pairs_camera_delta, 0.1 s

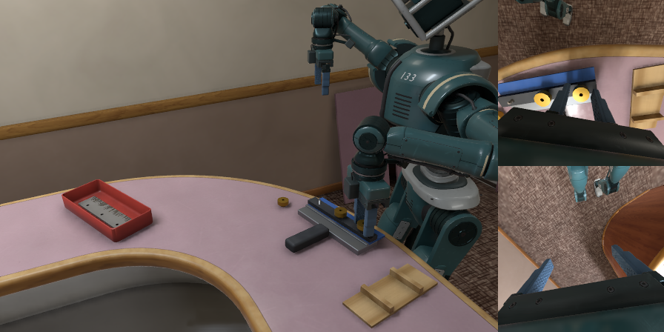R 234 -259 1399, 5 89 45, 5 45 -89, 110. L 247 125 933, 5 89 46, 17 44 -88, 40. Base. Camera 590, -5 -89 -45

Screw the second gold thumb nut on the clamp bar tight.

R: position x=+0 y=+0 z=+0 | L: rotation rx=-1.2 ry=-23.2 rz=-11.7
